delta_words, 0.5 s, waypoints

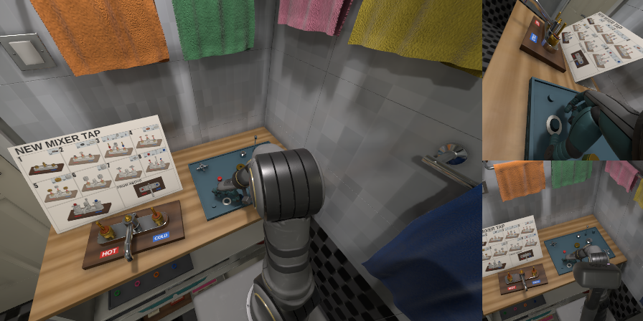R -54 602 419, 0 100 0, -95 0 32, 28, tips 13 12 91, 13 67 91, 5 37 62. Base. Camera 624, 0 69 72, 100 0 0

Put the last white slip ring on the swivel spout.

R left 2 down 16 close 1t500502499i500499500m500500500 B500500500
